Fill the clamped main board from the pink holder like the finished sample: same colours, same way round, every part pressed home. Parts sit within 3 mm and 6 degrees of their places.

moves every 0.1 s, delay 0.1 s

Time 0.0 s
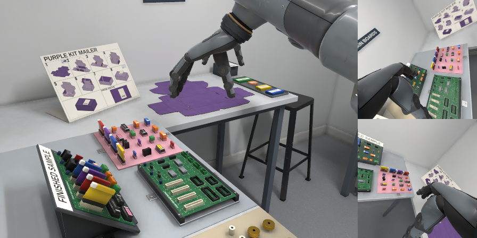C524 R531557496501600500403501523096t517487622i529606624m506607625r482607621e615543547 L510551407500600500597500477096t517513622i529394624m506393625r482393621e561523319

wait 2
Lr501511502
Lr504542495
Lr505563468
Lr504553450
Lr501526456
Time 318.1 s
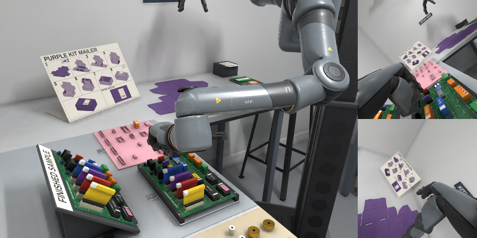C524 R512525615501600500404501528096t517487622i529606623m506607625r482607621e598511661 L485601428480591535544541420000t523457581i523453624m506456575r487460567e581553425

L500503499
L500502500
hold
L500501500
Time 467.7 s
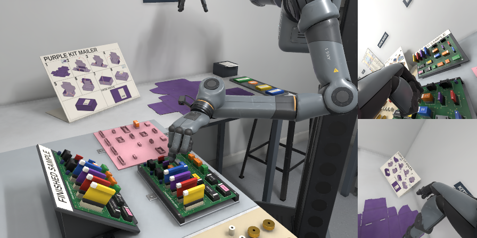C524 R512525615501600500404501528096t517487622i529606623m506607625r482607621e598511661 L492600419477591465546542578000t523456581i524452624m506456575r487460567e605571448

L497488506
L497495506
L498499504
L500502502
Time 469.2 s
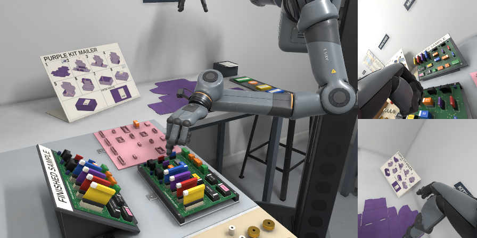C524 R512525615501600500404501528096t517487622i529606623m506607625r482607621e598511661 L491596422477591465546542578000t523456589i524444626m506456581r487460567e603572448

Lt495552526i504457496m500442537
Lt497541507i503472495m500452517
Lt499520498i502485496m500473502
hold
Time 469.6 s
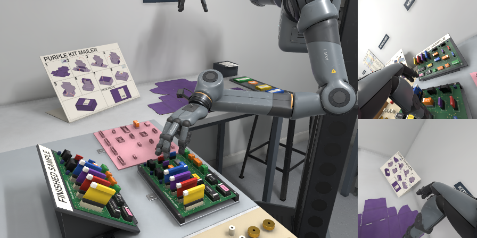C524 R512525615501600500404501528096t517487622i529606623m506607625r482607621e598511661 L491596422477591465546542578087t517505624i528400626m506403625r487460567e603572448

hold
hold
hold
L496497509501502499500t500495501i499505501m500506500
L491495519502504499500t500490502i499511501m500512500
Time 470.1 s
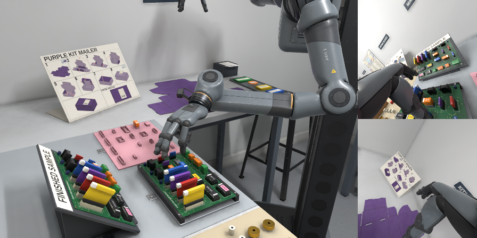C524 R512525615501600500404501528096t517487622i529606623m506607625r482607621e598511661 L491596422477591466546541578096t517513622i529395624m506393624r487460567e603572448

L485494532503506498500t500489501i499511500m500512500e485504502
L481496542504508497500t500487500i499509499m500512500e479505504
L479497548504509496500t500489500i499508499m500512500e475507507
L478498551505509496500t500488500i499512500m500512500e473508511
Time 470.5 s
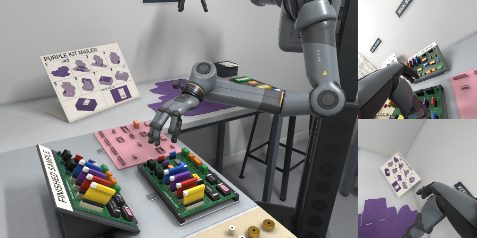C524 R512525615501600500404501528096t517487622i529606623m506607625r482607621e598511661 L484594437477593472555536575073t517498624i528408625m506408624r487460567e598573449

L477499551505510496500t500486500i499513500m500512500e472508513
L477501551505510496500t500487500i499512500m500512500e471506514
L478502551505510496500t500489500i499512500m500512500e471505515
L478502552505510496500t500491500i499512500m500512500
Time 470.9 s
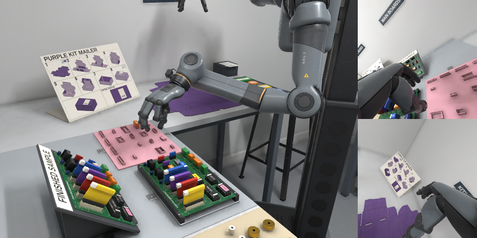C524 R512525615501600500404501528096t517487622i529606623m506607625r482607621e598511661 L474595459480596482567527569043t517483624i526423625m506423625r487460567e586577455

L478504551504510495500t500491500i499512500m500511500
L477505551504510495500t500491500i500505500m500505500
L477506550504509496500t500497500i500504500m500504500
L478508550504509496500t500496500
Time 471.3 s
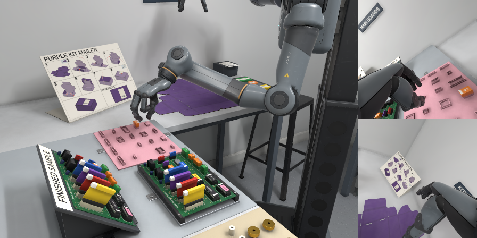C524 R512525615501600500404501528096t517487622i529606623m506607625r482607621e598511661 L466597478484598489577519561023t517474624i525435625m506435625r487460567e572578463

L481511546504509496500t500499500e474497518
L484514539503508496500t500492498i500505499m500504499r500499498
L489514526502505497500t500498500i500501500m500501500r500499500
L494512514501503499500i500499500
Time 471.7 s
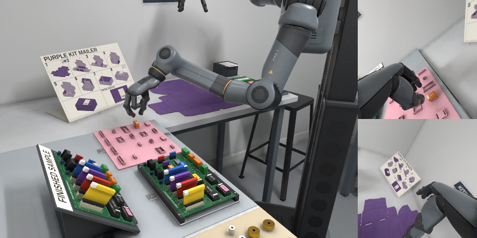C524 R512525615501600500404501528096t517487622i529606623m506607625r482607621e598511661 L457602499490599496586511551014t517469623i525438624m506438624r487460566e561577471

L498509505501501500500r500500501
L500506502m500499500
L501503500
L501502499
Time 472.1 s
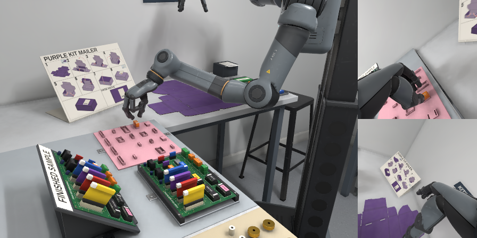C524 R512525615501600500404501528096t517487622i529606623m506607625r482607621e598511661 L456606502491600497586510550016t517470624i525436625m506437625r487459567e560577473

L500501500
L500501500
hold
hold
L500506500
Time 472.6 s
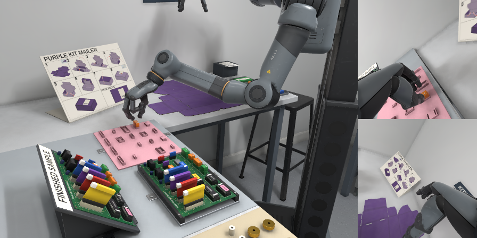C524 R512525615501600500404501528096t517487622i529606623m506607625r482607621e598511661 L456606502490600497586510550017t517470624i525436625m506437624r487459567e560577473

L500513500500499500500
L500514500
L500511500
L500507500
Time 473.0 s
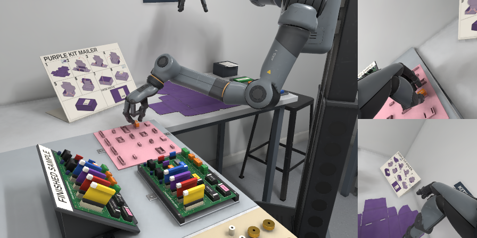C524 R512525615501600500404501528096t517487622i529606623m506607625r482607621e598511661 L456610502491600497586510550017t517470624i525436625m506437624r487459567e561577474

L500504500
hold
hold
L500501500
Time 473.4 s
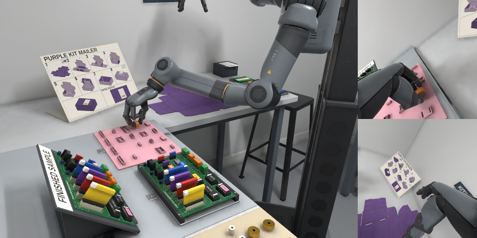C524 R512525615501600500404501528096t517487622i529606623m506607625r482607621e598511661 L456613502490600497586510550017t517470624i525436625m506437624r487459567e561577474

hold
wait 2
Lt500494500i500505500m500505500
hold
Li500505500m500505500
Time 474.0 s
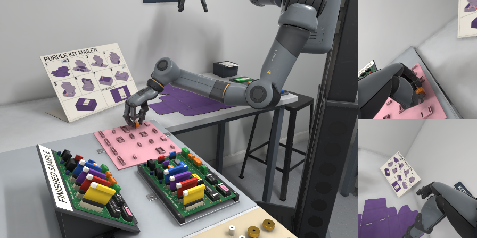C524 R512525615501600500404501528096t517487622i529606623m506607625r482607621e598511661 L456613502491600497586510550015t517469624i525437625m506438625r487459567e561577474

Lt500500499i500503500m500500499
Lt500494498i500503499m500502499
Lt501488496i500504498m500504498r500500497
Lt502484496i500506498m500507498
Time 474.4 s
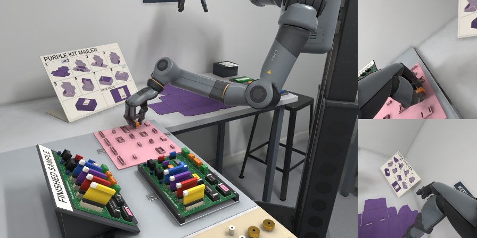C524 R512525615501600500404501528096t517487622i529606623m506607625r482607621e598511661 L456613502490600497586510550010t517467624i525441625m506440624r487459567e561577474

Lt502486496r500500497
L501495498500501500500r500500497
L502487497500503500500r500500497
L504482490500511500500m500506497r500500497
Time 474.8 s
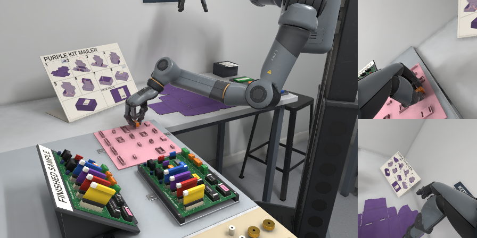C524 R512525615501600500404501528096t517487622i529606623m506607625r482607621e598511661 L456612502490600497586510550008t517465624i525440625m506441625r487459563e561578474

L509482482500522500500
L513485474500530500500i499507497r500500497e521493451
L515489470500535500500e523485443
L516492469500538500500e521477441
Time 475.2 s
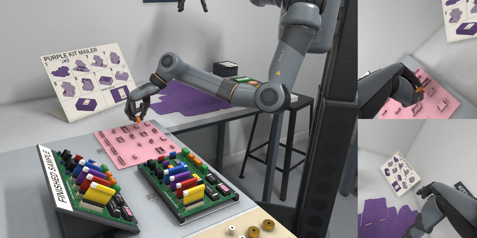C524 R512526615501600500404501528096t517487622i529606623m506607625r482607621e598511661 L458606497490599499595510529008t517465624i525440625m506441625r487459560e567576461

L516493469501539500500r500499498
L516494470500538500500
L516495470500538500500
L516497469500538499500r500499499e500450454
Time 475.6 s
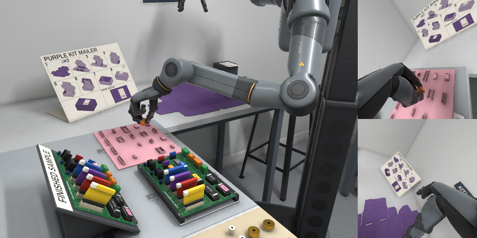C524 R512525615501600500404501528096t517487622i529606623m506607625r482607621e598511661 L466602483490599504594510468008t517465624i525440624m506441624r487458557e575564436

L515497468500538499500e495455466
L515497468500539499500e491466479
L515497470500539499500e488480491
L515497471501539499500
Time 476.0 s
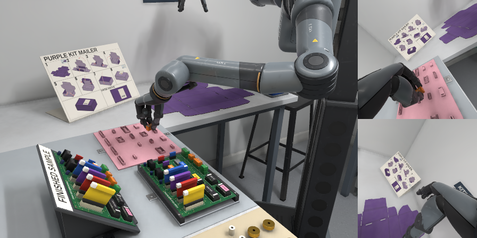C524 R512525615501600500404501528096t517487622i529606623m506607625r482607621e598511661 L473601472493600506567509427008t517465624i525440624m506441624r486458556e574546421

L516498472501539499500
L516498471500539499500
L515499471500539499500
L515500471499539498500
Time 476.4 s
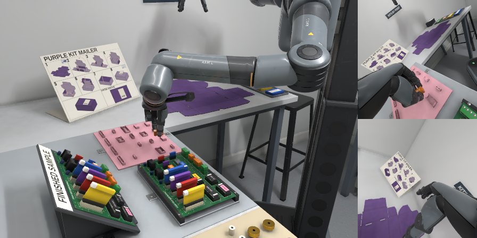C524 R512525615501600500404501528096t517487622i529606623m506607625r482607621e598511661 L479600460497600508517509402008t517465624i525440624m506441624r486458556e567542421

L516501471499539498500
L516502471499538499500
L516503471499538499500e479485503
L515503471499538498500e479476501
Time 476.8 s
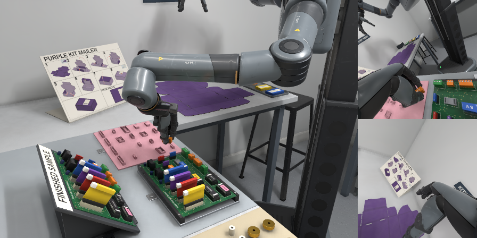C524 R512525615501600500404501528096t517487622i529606623m506607625r482607621e598511661 L487600446502600507455507411008t517465624i525440624m506441624r486458556e558540424

L514504472498536499500e481473499
L512507477499529499500e487478499
L509508485499520499500e493488500
L505507492499511499500
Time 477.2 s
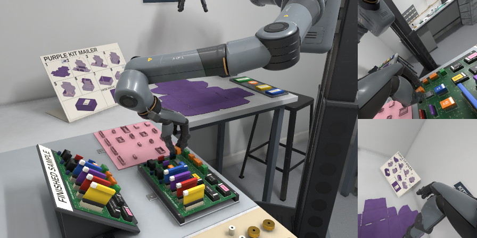C524 R512525615501600500404501528096t517487622i529606623m506607625r482607621e598511661 L493602435506600503417506444008t517465624i525440624m506441624r486458556e551530423

L502506497
L500505499
L499503500
L500502501
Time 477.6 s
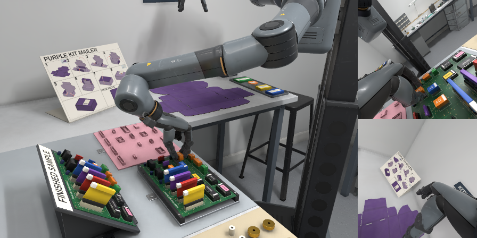C524 R512525615501600500404501528096t517487622i529606623m506607625r482607621e598511661 L495605433507600502412507452008t517465624i525440624m506441624r486458556e549530424

hold
hold
hold
L500501500501501503500
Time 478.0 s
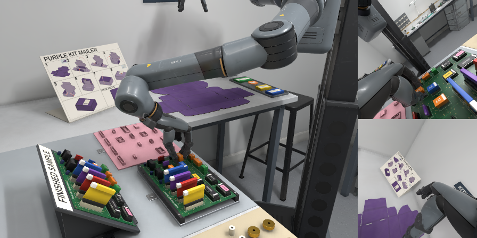C524 R512525615501600500404501528096t517487622i529606623m506607625r482607621e598511661 L495606433507600502412507452008t517465624i525440624m506441624r486458556e549530424

L501502500501503506500
hold
L501501500
L500502499501500500500
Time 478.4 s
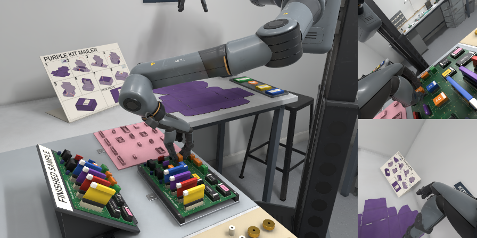C524 R512525615501600500404501528096t517487622i529606623m506607625r482607621e598511661 L495606433501600502411502455008t517465624i525440624m506441624r486458556e551529422

L500503499
L500504500
L500504500
L500504500
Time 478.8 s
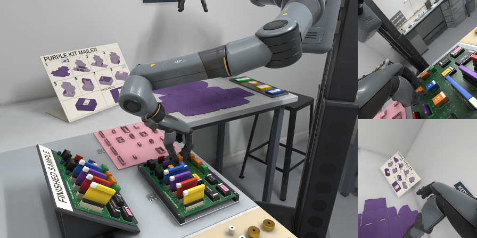C524 R512525615501600500404501528096t517487622i529606623m506607625r482607621e598511661 L494607433501600503411503455008t517465624i525440624m506441624r486458556e551529423

L500505500
hold
hold
hold
L500507500t502478491i499511496m500510495r500500501
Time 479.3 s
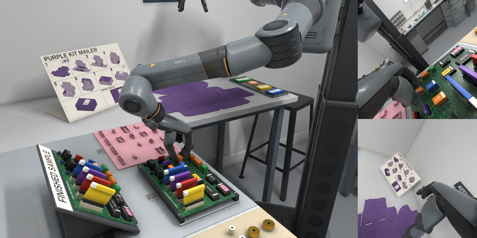C524 R512525615501600500404501528096t517487622i529606623m506607625r482607621e598511661 L494607433501600503411502455008t517465624i525440624m506441624r486458556e551530423

L500509500t505466483i499518493m500516492
L500510500t505462480i498520492m500518491
L500511500
L501513500i498520491
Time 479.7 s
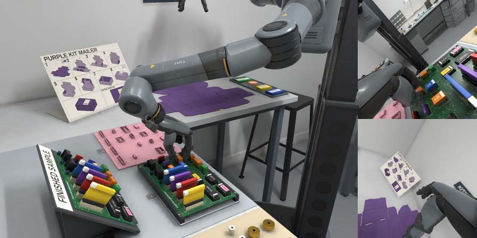C524 R512525615501600500404501528096t517487622i529606623m506607625r482607621e598511661 L494608433501600503411502455006t517464623i525441624m506441624r486458557e551530423

L501513500r500500499
L501515500
L501516500
L501516501
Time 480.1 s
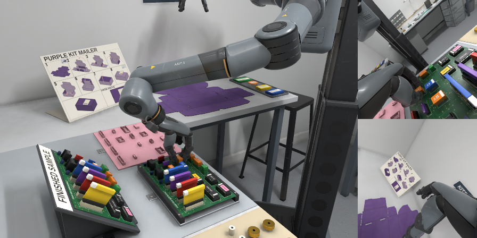C524 R513525615501600500404501528096t517487622i529606623m506607625r482607621e598511661 L494609433501600503411502455006t516463623i525441624m506441624r486458556e551531424

hold
L501516500
hold
L501511500
L501507500
L501504500
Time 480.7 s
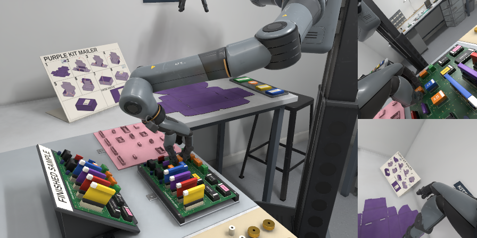C524 R512526615501600500404501528096t517487622i529606623m506607625r482607621e598511661 L494608433501600503411502455006t516464623i525441624m506441624r486458556e551531423

L501501500
L501501500
L501501500
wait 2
Lt503480492i499510497m500509496
Lt501500500i500501500m500501500
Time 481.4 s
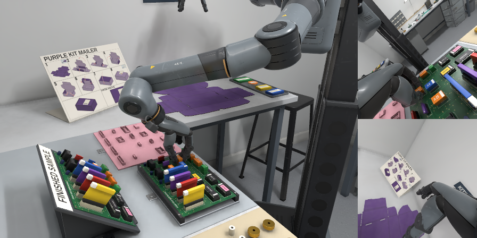C524 R512525615501600500404501528096t517487622i529606623m506607625r482607621e598511661 L494608433501600503411503455006t516464623i525441624m506441624r486458556e551530423

Lt500501500i500499500m500499500
L500501500t500501500i500498500m500498500
Lt500501500i500498500m500498500
Lt500502500i500497500m500497500
hold
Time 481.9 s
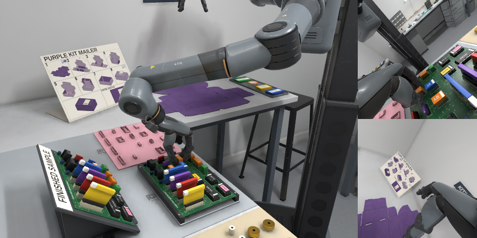C524 R512525615501600500404501528096t517487622i529606623m506607625r482607621e598511661 L494608433501600503411503455011t516467624i525439625m506439624r486458556e551530423

Li500499500
L501497500i500501500m500498500
L501493500m500497500
L500489500i500502500m500498500r500500501
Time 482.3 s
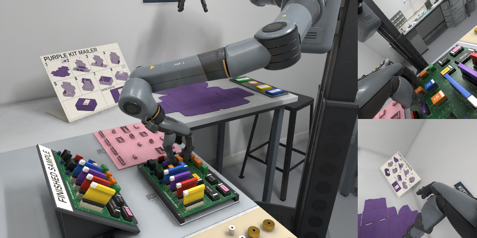C524 R512525615501600500404501528096t517487622i529606623m506607625r482607621e598511661 L494608433501600503411503455014t516468624i525437625m506438624r486458556e551530423

L500488500t500501500i500501500m500501500r500501505
L500490500i500499500
Lm500501500r500501505
Lr500501505
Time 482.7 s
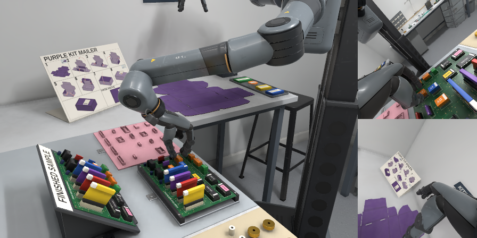C524 R512525615501600500404501528096t517487622i529606623m506607625r482607621e598511661 L495603433501600503411503455015t516469624i525438625m506437624r487458560e552528422

Lr500501505
hold
L500495500t501506500i501494500m500494500r500500502
L499486500t501512500i501489500m500488500
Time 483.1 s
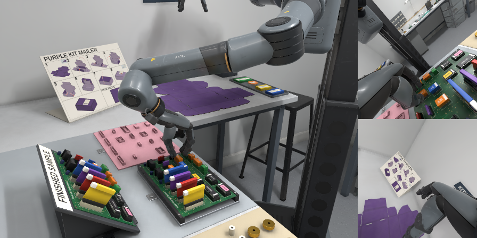C524 R512525615501600500404501528096t517487622i529606623m506607625r482607621e598511661 L495603433501600503411503455016t516469624i525437625m506437624r487460565e552528422

L496478500500500498500t500512500i501488500m500488500
L492474502501500496500e490487503
L490478502501500494500t500504500e484488507
L490486502501500494500e482497510
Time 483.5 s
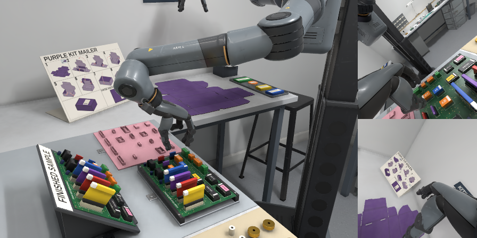C524 R512525615501600500404501528096t517487622i529606623m506607625r482607621e598511661 L493595434504600504411505455039t517481624i526425625m506425624r487459566e550524422

L492495502501500495500e485503510
L495500501501500497500e490502507
L498502501500500498500e492501505
Le496498502
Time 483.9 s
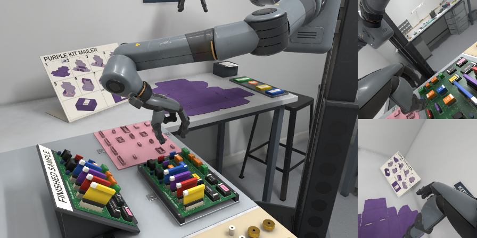C524 R512526615501600500404501528096t517487622i529606623m506607625r482607621e598511661 L490592434511599505412512455042t517482624i526424625m506424624r487459566e544523425

L500501500
Le498495500
hold
hold
